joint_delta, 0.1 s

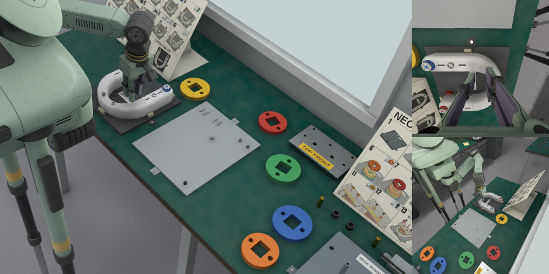R joints -93 109 68 139 65 95 37, 497 109 97, -1 11 -99, -100 -6 0, 21. Torso joints 587. Base. Camera -116 -821 1093, 49 48 -73, 77 -63 10

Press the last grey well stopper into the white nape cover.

R632514527460496481411500
